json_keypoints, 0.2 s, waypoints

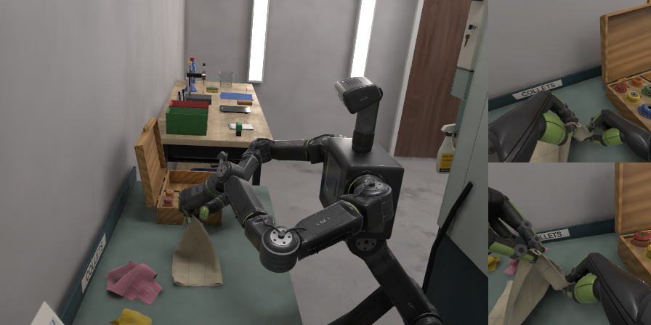R 542 -9 50, 16 75 -65, 98 -21 1, 0, tips 13 40 125, 24 49 125, 5 50 126, -10 43 56, -22 42 51. L 544 24 148, 3 -42 -91, -100 -5 -1, 0, tips 13 -37 124, 23 -49 125, 5 -51 125, -10 -42 56, -22 -42 51. Base. Camera 484 1286 792, -7 -93 -35, -100 5 7
{"right": {"points": [522.4, -98.8, 127.0, 531.9, -7.2, 49.5, 551.5, -11.3, 49.6], "thumb": [13.1, 40.0, 125.2], "index": [23.8, 49.1, 125.3], "middle": [5.4, 50.0, 125.6], "ring": [-10.2, 42.7, 55.9], "little": [-21.9, 41.9, 50.9]}, "left": {"points": [540.3, 74.7, 257.4, 534.2, 23.9, 148.3, 554.1, 24.9, 148.6], "thumb": [13.5, -37.4, 124.1], "index": [23.2, -49.5, 125.2], "middle": [5.0, -51.0, 124.7], "ring": [-10.4, -42.5, 56.0], "little": [-21.9, -41.7, 50.9]}, "base": [0.0, 0.0, 0.000]}

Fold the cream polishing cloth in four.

{"right": {"points": [522.0, -98.8, 127.2, 531.5, -7.2, 49.6, 551.1, -11.4, 49.8], "thumb": [18.9, 76.3, 107.4], "index": [18.2, 31.6, 117.2], "middle": [4.8, 34.1, 115.7], "ring": [-10.3, 43.3, 55.9], "little": [-21.4, 41.6, 51.3]}, "left": {"points": [540.3, 74.7, 257.7, 534.2, 24.0, 148.7, 554.2, 25.0, 148.9], "thumb": [18.9, -69.4, 109.1], "index": [19.2, -33.5, 117.2], "middle": [5.3, -37.5, 117.1], "ring": [-10.6, -42.5, 55.9], "little": [-21.5, -41.5, 51.1]}}
